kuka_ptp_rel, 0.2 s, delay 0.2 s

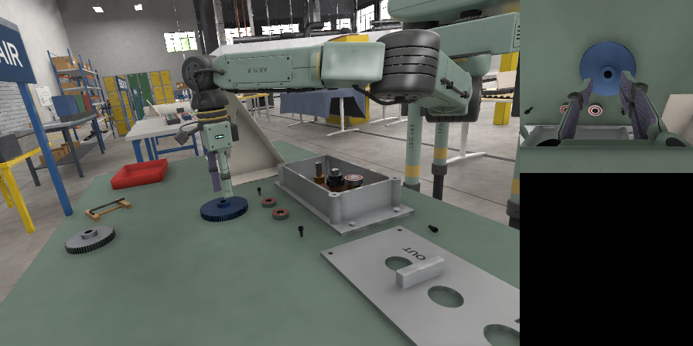R joints -11 105 89 77 75 94 -45, 746 -287 921, 0 0 -100, -37 -93 0, 45. Torso joints 614. Base. Camera 1068 248 1139, -60 -74 -30, -75 65 -12

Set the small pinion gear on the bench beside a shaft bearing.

PTP_REL {A1 -5.75, A2 1.44, A3 -2.72, A4 7.86, A5 -2.11, A6 0.20, A7 -2.76}
